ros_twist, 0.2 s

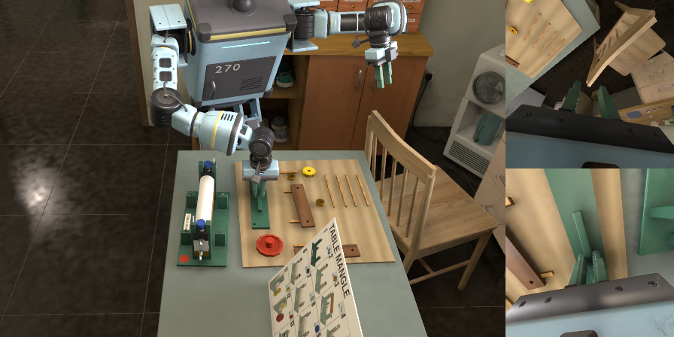R 555 -75 32, 0 0 -100, -27 -96 0, 13. L 446 386 310, 31 15 -94, -42 91 1, 33. Base. Camera 1631 -495 1128, -71 26 -65, 32 95 4

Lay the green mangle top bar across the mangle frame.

right_twist: {linear: {x: 0.000, y: 0.000, z: 0.052}, angular: {x: 0.00, y: 0.00, z: 0.00}}
right_gripper: {position: 0.000}
left_twist: {linear: {x: 0.000, y: 0.000, z: 0.000}, angular: {x: 0.00, y: 0.00, z: 0.00}}
left_gripper: {position: 0.033}
cmd_vel: {linear: {x: 0.000, y: 0.000}, angular: {z: 0.00}}
